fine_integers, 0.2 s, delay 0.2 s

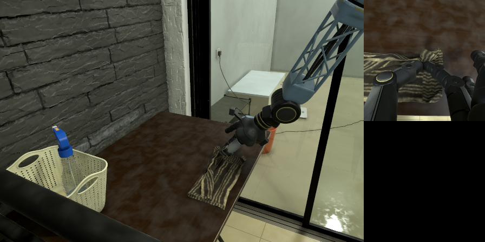R 917 -218 786, 67 -4 -74, 1 -100 7, 0, tips 0 -16 176, 30 97 175, 0 6 179, -30 97 175. Camera 632 565 1299, 46 -78 -43, -87 -49 -5
91662,-21770,78632,28745,529,11112,0,0,-1567,17639,3034,9711,17485,0,566,17933,-3034,9711,17484

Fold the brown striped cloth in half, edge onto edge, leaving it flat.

90554,-21830,78146,28360,113,11538,0,0,-786,17339,3034,9752,17465,0,-564,17416,-3034,9752,17464
